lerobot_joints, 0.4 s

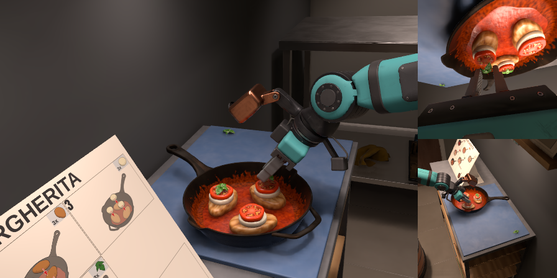R joints -4 -4 114 15 33 -24, 728 76 90, 59 18 -79, -30 95 0, 24. Camera 294 636 518, 66 -61 -44, -71 -70 -8
{"j1.pos": -3.7, "j2.pos": -3.9, "j3.pos": 114.2, "j4.pos": 15.4, "j5.pos": 33.4, "j6.pos": -24.2, "grip.pos": 22}

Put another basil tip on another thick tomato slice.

{"j1.pos": -3.7, "j2.pos": -3.4, "j3.pos": 115.3, "j4.pos": 16.1, "j5.pos": 31.8, "j6.pos": -25.1, "grip.pos": 18}
